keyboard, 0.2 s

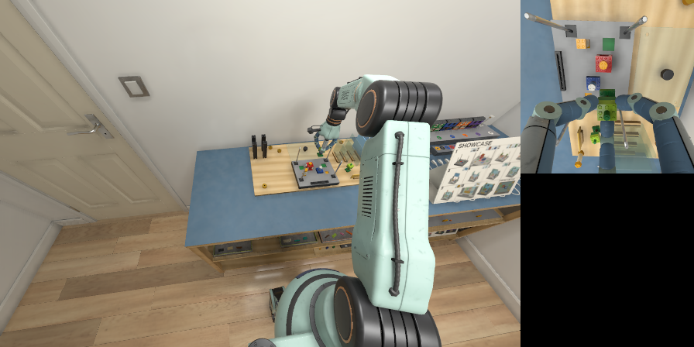R 297 593 597, -2 100 -2, 36 2 93, 23, tips 0 -21 146, 17 10 146, -16 9 146. Base. Head -7 53. Camera 764, 0 80 60, 100 0 0

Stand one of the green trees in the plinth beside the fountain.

> d29 f31 w5 e1 x15 thumb 0 1 -1 index -1 -1 -1
